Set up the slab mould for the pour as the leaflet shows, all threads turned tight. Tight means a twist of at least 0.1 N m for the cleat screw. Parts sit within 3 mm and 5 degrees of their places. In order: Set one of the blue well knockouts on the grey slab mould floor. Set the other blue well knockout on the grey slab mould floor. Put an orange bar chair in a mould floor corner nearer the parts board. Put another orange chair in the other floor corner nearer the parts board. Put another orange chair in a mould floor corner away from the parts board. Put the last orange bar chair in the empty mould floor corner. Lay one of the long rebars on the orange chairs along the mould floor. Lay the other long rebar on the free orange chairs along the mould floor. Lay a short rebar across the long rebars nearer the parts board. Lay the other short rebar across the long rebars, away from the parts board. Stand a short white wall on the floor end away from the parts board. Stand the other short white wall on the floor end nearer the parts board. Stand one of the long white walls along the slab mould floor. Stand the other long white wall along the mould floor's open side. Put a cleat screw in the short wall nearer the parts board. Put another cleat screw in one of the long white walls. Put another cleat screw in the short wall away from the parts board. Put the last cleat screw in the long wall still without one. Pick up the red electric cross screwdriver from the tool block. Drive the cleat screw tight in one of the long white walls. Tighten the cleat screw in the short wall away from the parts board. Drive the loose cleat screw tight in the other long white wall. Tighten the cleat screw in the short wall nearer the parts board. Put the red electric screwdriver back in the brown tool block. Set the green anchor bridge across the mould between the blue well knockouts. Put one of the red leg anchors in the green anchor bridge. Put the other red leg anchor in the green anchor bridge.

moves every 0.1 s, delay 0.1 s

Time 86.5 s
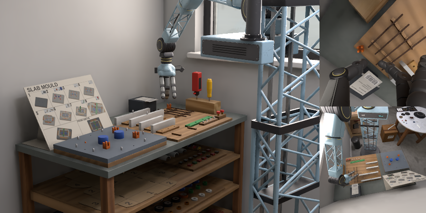C513 R509647943500600499511499401029t500473676i530625657m500525678r470623659e550501865

R511516530
R506515518
R502508507
hold
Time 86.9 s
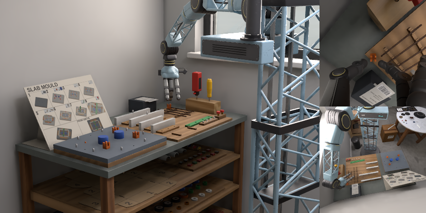C513 R513652954500600499514499401029t500473676i530625657m500525678r470623659e554518868

R500500499
hold
R500503500498499503500
R501505500495497507500
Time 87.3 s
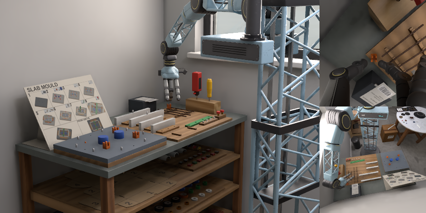C513 R513653954500600500514500401029t500473676i530625657m500525678r470623659e554518868

R503507500492496511500
R502508500491496513500
R501509500491496512500e533538507
R500508500493497509500e530537505
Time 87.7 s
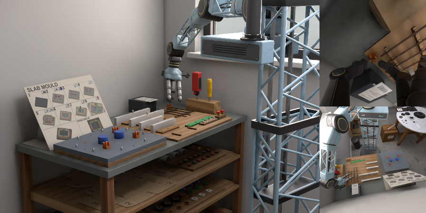C513 R513655954486598489520492402029t500473676i530625657m500525678r470623659e563526871

R502506501495498507500e525533502
R500505500496499506500e520530499
R502505501497499506500e517532498
R503509500497499504500e510532495
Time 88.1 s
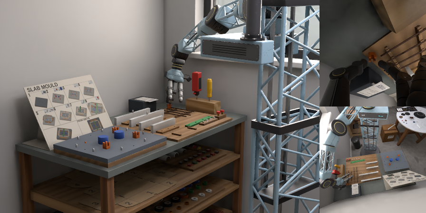C513 R512658953477595481524487404029t500473676i530625657m500525678r470623659e573540872

R503509501e505526494
R499509499499500501500e498525493
R500510499e496524492
R502508499e497517496
